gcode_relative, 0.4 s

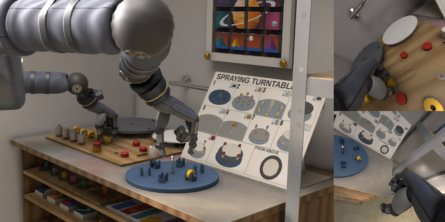R 451 -160 151, 0 0 -100, 99 14 0, 36, tips 15 12 124, 15 81 125, 6 44 74, -10 40 66, -21 39 60. L 429 494 28, 0 0 -100, -92 -38 0, 11, tips 15 -28 124, 15 -64 125, 6 -43 73, -10 -40 64, -21 -39 58. Base. Camera 61 -1266 461, 31 93 -18, 95 -31 1

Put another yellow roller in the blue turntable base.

T1 G91 G1 X0.0 Y0.0 Z0.0 A0.0 B0.0 C0.0 S36.1
T2 G91 G1 X-0.2 Y-0.9 Z18.7 A0.0 B0.0 C0.0 S0.0
T2 M100 (thumb) -0.1 -1.7 -0.4
T2 M100 (index) -0.2 2.1 0.3
T2 M100 (middle) -0.1 -0.2 -2.3
T2 M100 (ring) 0.1 0.1 -2.6
T2 M100 (little) 0.5 0.0 -1.2
